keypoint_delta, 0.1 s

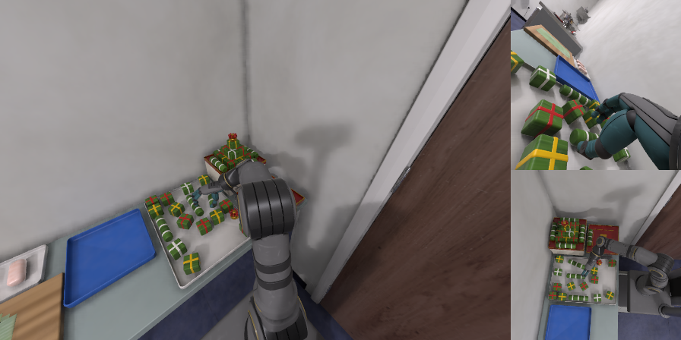R -192 486 439, -35 93 -4, -93 -35 -12, 43, tips 12 12 104, 18 67 105, 3 67 105. Base. Camera 560, 0 59 80, 100 0 0

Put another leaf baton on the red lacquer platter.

R443499482513502500510503471t500499500i500500500m500500500 B500500500
